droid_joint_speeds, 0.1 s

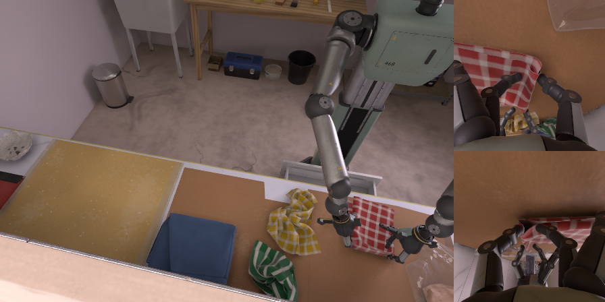R joints 71 15 -102 44 -45 21 -55, 670 -67 890, 8 48 -87, -100 3 -7, 21, tips 0 -20 145, 23 102 129, 0 18 146, -23 102 129. L joints 79 6 -124 42 -42 22 -39, 685 83 887, 9 -24 -97, 100 4 9, 24, tips 0 22 145, 23 -103 129, 0 -20 147, -23 -100 131. Torso joints 894. Base. Camera 1175 -450 1979, -59 -14 -79, -23 97 1

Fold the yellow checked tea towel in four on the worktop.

[0.00, 0.00, 0.00, 0.00, 0.00, 0.00, 0.00, 0.84, 0.000, 0.000, 0.000, 0.000, 0.000, 0.000, 0.000, 0.000, 0.000, 0.000, 0.000, 0.000, 0.00, 0.00, 0.00, 0.00, 0.00, 0.00, 0.00, 0.81, 0.000, 0.000, 0.000, 0.000, 0.000, 0.000, 0.000, 0.000, 0.000, 0.000, 0.000, 0.011, 0.000, 0.000, 0.000, 0.00]
